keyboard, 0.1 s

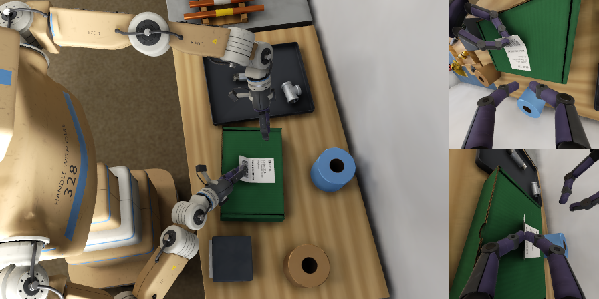R 58 1087 330, 58 48 66, 64 -76 -1, 0, tips 0 -5 145, 0 6 146. L 130 1015 415, 19 81 -55, 15 53 83, 16, tips 0 16 146, 0 -16 147. Base. Camera 1181, 1 94 34, 100 -1 0

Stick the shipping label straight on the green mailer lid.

L> f7 s10 l2 x1
